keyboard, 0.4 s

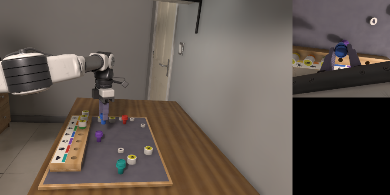R -146 338 846, 2 100 0, 49 -1 -87, 30. Base. Camera 459, 2 28 96, 100 -9 0

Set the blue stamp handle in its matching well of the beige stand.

> a68 s18 x30
